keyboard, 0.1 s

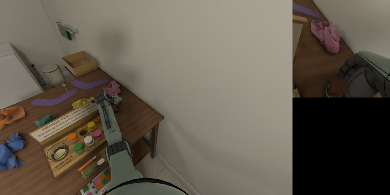R -237 766 660, 0 100 0, 31 0 95, 43, tips 20 23 149, 31 86 150, 8 85 150, -13 48 80. Base. Head 0 44. Camera 814, 0 70 72, 100 0 0

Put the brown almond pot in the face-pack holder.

> x17 thumb 1 11 -2 index 0 -5 -1 middle 0 -5 -1 ring 0 0 -2
